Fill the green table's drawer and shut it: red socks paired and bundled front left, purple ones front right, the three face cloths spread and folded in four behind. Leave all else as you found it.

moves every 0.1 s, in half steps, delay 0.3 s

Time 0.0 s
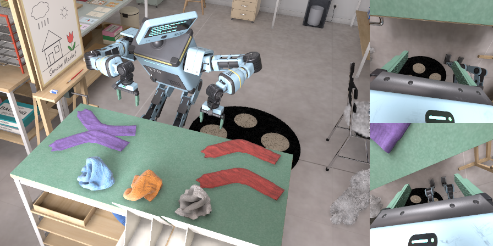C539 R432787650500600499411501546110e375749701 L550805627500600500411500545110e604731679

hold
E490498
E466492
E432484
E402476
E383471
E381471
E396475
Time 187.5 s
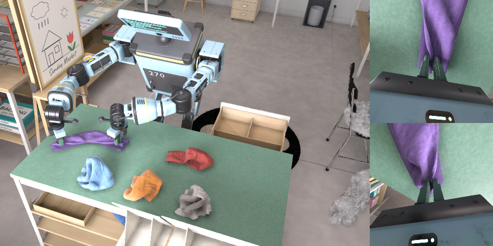C539 R357800572493599512550514414012e369740643 L427801576491599513545493589011e505738589

R510444499490526497510 L516444490491484492507
R503444514493532498500 L528442501492480490500e526458483
R504454518495532497505 L535452503495478491500e529462480
R502468518499532496500 L539464502496476495500
R499476517499530498505 L540472501499476498505
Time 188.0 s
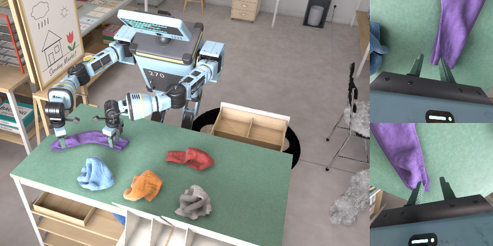C539 R362791565498600502540503408046e370737641 L425793568496600503538499593040e500732592

R498480520500528500500 L543474502500474500500
R497482522500528500505 L545476502500474500500
R496484525502528499500 L551476500500476500500
R492486526502528499505 L554478498502476499505
R490486527500528500500e479492526 L561482498502474499500e561484481
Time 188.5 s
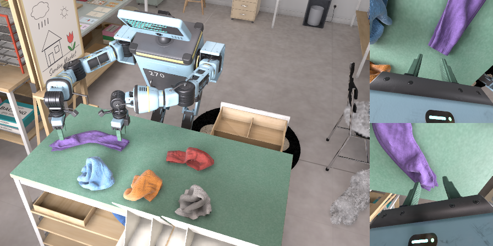C539 R362783569500600500514500401056e364736647 L435783569500600500518500598045e511725585

R487486530500528500505 L564482497500474500500
R485488530500526500500 L566482497500474500500
R485492530502528499505 L570486495502474499505
R483490531500528500500 L577488495502474499500
R480490534500528500505 L580488494500474500500
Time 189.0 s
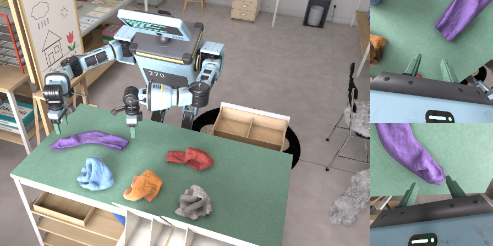C539 R360778577500600500484499401071e358734654 L452777569499600500491500600050e527722580

R479494539500528500500 L584490493500476500500e582492500
R479496539500528500505 L588492491499476498505e586492505
R476496540502528499500 L594494491499474498500e588492510
R475496538502526499500 L592496492500474500500
R479498532500522500500 L578498493502480499500
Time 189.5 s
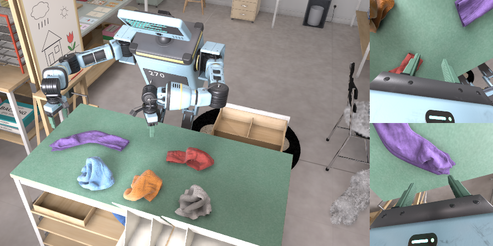C539 R355775586500600500458499409081e353735663 L473773568499600500467500594055e549720578

R487502523500516500500 L558502495502486499500
R491500511 L528500497
R497500503500502500503
R500500500 L500500500
hold
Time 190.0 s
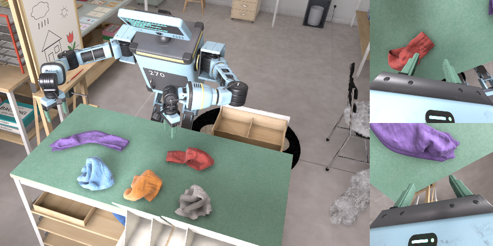C539 R349775595499600500440500420086e349735672 L494772566499600500449499586060e570720582

hold
hold
R502504482501506497500
R507510464501514497495
R512518447501522497500
R510524437501528497491
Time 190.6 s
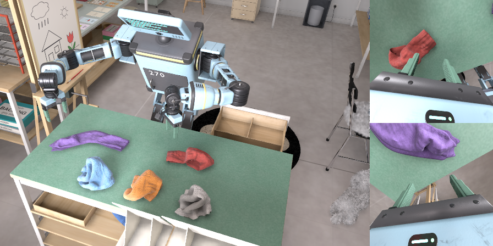C539 R349775596499600500438500421089e349735673 L496772566500600500448499585060e571720582

R511530439503530497500
R511536450503530497500
R506540462502530499500
R506546473502526499500
R504552482500514500500
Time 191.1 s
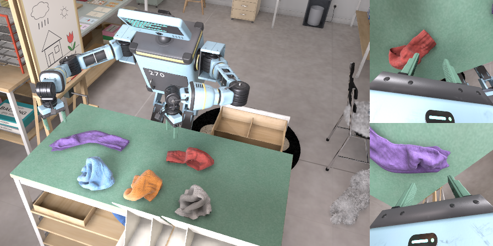C539 R351780582503600502423504436080e356736658 L496772566500600500448499585060e571720582

R502556487500504500497
R499550492
R499536496498500501500
R499520498
hold
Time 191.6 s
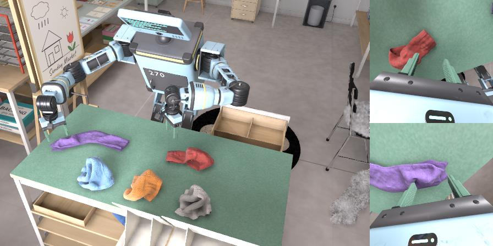C539 R353792576505600503413506451079e363741650 L496772566500600500448499585060e571720582

hold
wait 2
R501502502
R501506502
R500508500
R500506500
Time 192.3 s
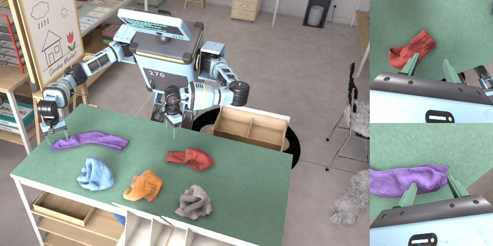C539 R353799575505600502413505451077e364743650 L496772566500600500448499585060e571720582

R500506500
R500508500
R502508499
R500506500
R500506500
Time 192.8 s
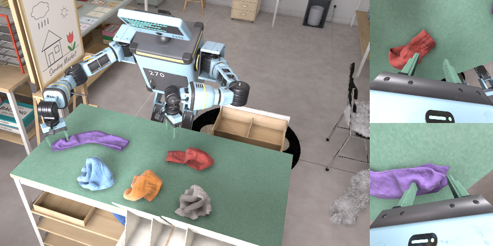C539 R353800575505600502413505451077e364744650 L496772566500600500448499585060e571720582

R500508500
R500508500
R500506500
R500506500
R503506501500500500490
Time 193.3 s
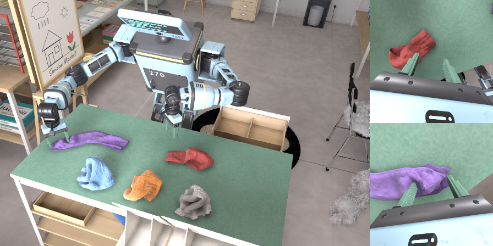C539 R353802575505600502413505451077e364745650 L496772566500600500448499585060e571720582

R505506503500500500490
R508506504500500500490
R508506504
R506508504
R506508506
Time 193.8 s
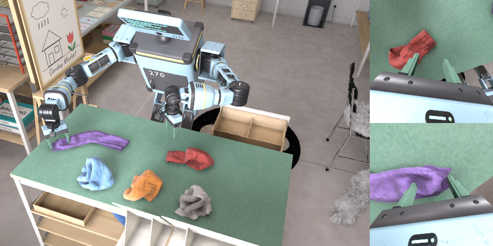C539 R353804575505600502413505451077e364746650 L496772566500600500448499585060e571720582

R508506506502500499490
R508506506502500499490
R508506506501500497490
R508508506501500497490
R506508506502500499490
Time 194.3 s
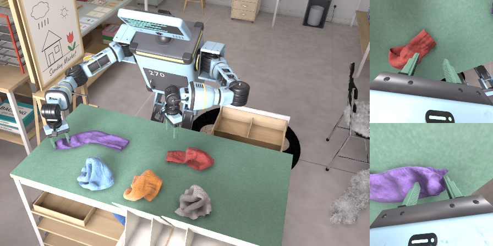C539 R355804576504600502413504452060e363747652 L496772566500600500448499585060e571720582

R508506506502500499490
R506506506502500499490
R506508504502500499490
R506508504500500500490
R508506506500500500490
